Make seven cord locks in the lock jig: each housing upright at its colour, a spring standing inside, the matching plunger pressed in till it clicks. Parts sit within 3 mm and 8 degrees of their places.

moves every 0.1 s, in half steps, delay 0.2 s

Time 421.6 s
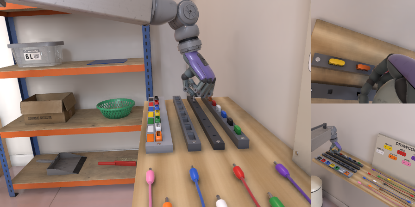C516 R523544420464592516581539456000t517540604i520552602m507534577r492529569l483531562e494482411

R404484493500462500500
R398492492500460500500
R408498495500458500500
R428502496502462501500
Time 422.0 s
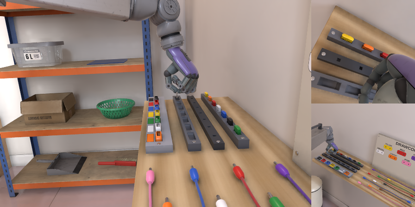C516 R511541419462592510587539470000t517540604i520552602m507534577r492529569l483531562e482479409

R458502498502476501500
R483500498500490500500
R498498499500498500500
hold
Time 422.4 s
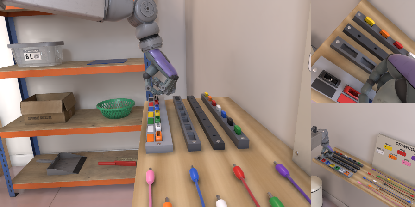C516 R496541418461592500592539492000t517540604i520552602m507534577r492529569l483531562e468479405

R498498499
R498500499
R498506499
R498508499
R499506497
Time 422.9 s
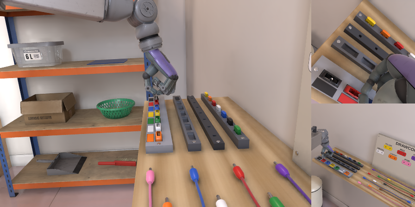C516 R496541418461592500592539493000t517540604i520552602m507534577r492529569l483531562e468479405

R500502496
R499500493
hold
R497498496
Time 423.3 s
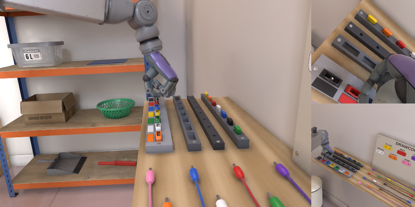C516 R497543418461592500592539493000t517540604i520552602m507534577r492529569l483531562e468480405

R499498497
hold
hold
hold
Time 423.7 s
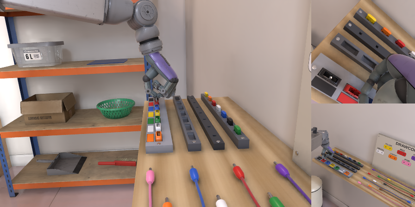C516 R496543417461592500592539493000t517540604i520552602m507534577r492529569l483531562e468480405

R497498505
R498500512
R498502512
R499504506
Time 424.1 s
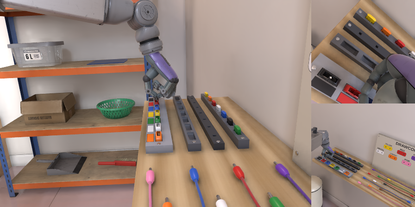C516 R497543417461592500592539493000t517540604i520552602m507534577r492529569l483531562e468480405

R499504502
R498504499
R498504499
hold
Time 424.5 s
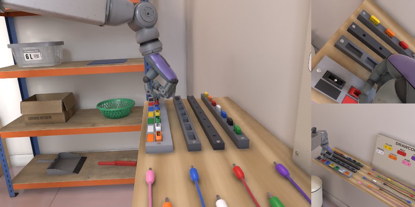C516 R497544419461592500592539492000t517540604i520552602m507534577r492529569l483531562e468481407

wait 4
R499496497
hold
R498498499
hold
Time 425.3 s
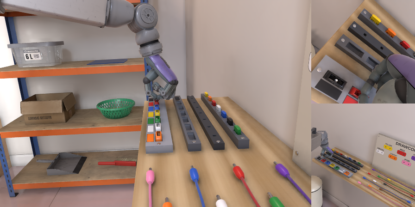C516 R496545419461592500592539493000t517540604i520552602m507534577r492529569l483531562e468482407

R498500499
R498500499
hold
hold
hold
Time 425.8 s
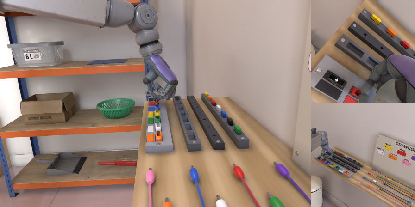C516 R496545419461592500592539493000t517540604i520552602m507534577r492529569l483531562e468482407

Rt500502499i500499499
Rt501500500i500501500r500500501l501500500
Rt500499500r500500501l501500500
Rt500497500i499505501m500501503r500501503l500500502
Rt500496501i499505501r499501503l499501506
Rt500498500m500501503r499502505
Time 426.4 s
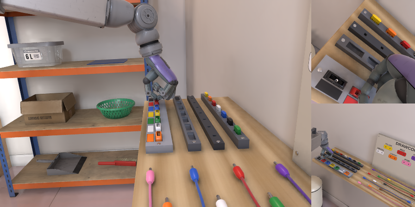C516 R496545419461592500592539493000t518540604i520553602m507534577r492529570l483531562e468482407

Ri500502501m500501503r499501503l500501505
Rt500501500m500501503r500501503l500501504
Rm500501503r500500502
Rm500501503r500500502
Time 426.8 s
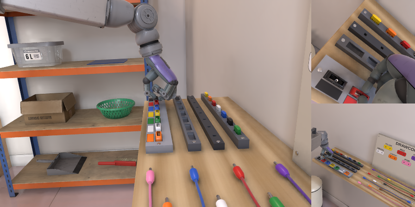C516 R496545419461592500592539493000t517537604i519558603m507535580r491531575l482531567e468482407

hold
Rm499501504l501501501
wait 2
R498492499m500500501l500500501
R500486496
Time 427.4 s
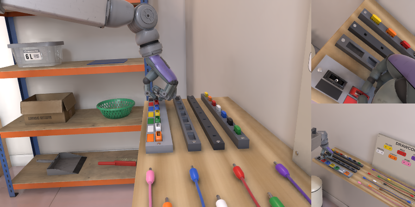C516 R496545419461592500592539493000t517537604i519558604m506536586r491531578l482532570e468482407

R506480476
R512478459
R510484464
hold
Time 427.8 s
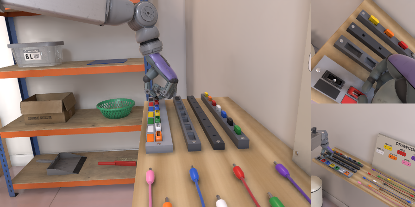C516 R497543418461592500592539493000t517537604i519558604m506537587r491531578l482532571e468481406

hold
hold
R498494499t500496500i499504501
R498490499498500499500t500494501i499506501
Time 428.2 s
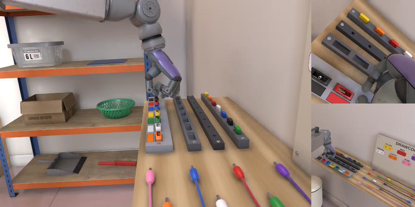C516 R498541414461592500592539493000t517537604i519558604m506537587r491531578l482532571e469479402

R497492501486496497500
R497496505472492492500t500497500
R496500507464490490500
R495500509463490490500
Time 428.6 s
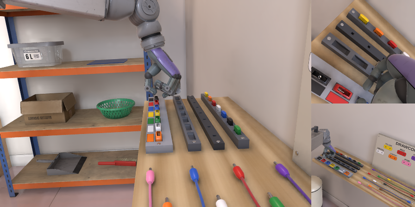C516 R498540414462592494592537492003t517532605i518564605m506537587r491531578l482532571e469478403

R495498506462490491500
R495498506462490491500
R495498506463490490500
R496500507463490490500
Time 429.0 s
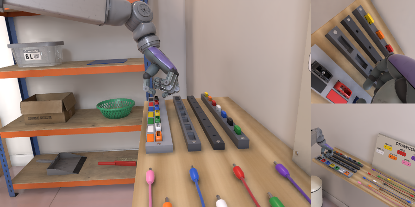C516 R498540414470590469595529490004t518532604i518564605m506537587r491531578l482532571e465480415

R495500506463490490500
R496500507462490491500
R495500506462490491500
R496500507463490490500
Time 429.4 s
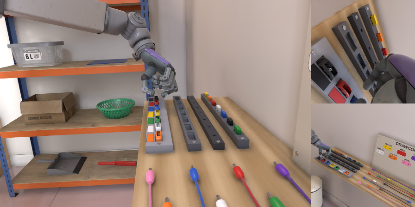C516 R498540415479581445598519490004t518532604i518564605m506537587r491531578l482532571e461485427

R495500506463490490500
R496500507463490490500
R495500506462490491500
R495500506462488491500
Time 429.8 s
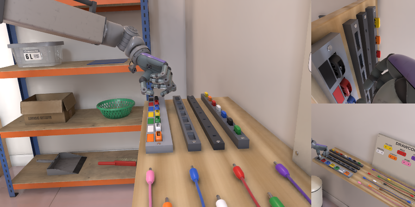C516 R497540416488565425599510493004t518532604i518564605m506537587r491531578l482532571e457493436

R495500506463490490500
R495502506464490490500
R497502505476494494500
R498502499
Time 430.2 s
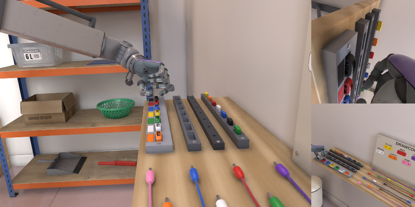C516 R497540417498545411600502499004t518532604i518564605m506537587r491531578l482532571e453503444

hold
R499500497
hold
hold
hold
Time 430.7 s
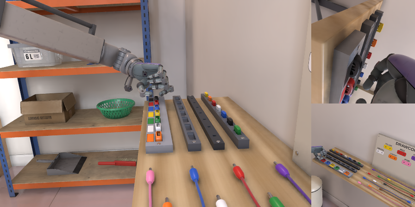C516 R497540417500538407600500500004t518532604i518564605m506537587r491531578l482532571e451508446

R496512500
R496524500
R496520500
hold
hold
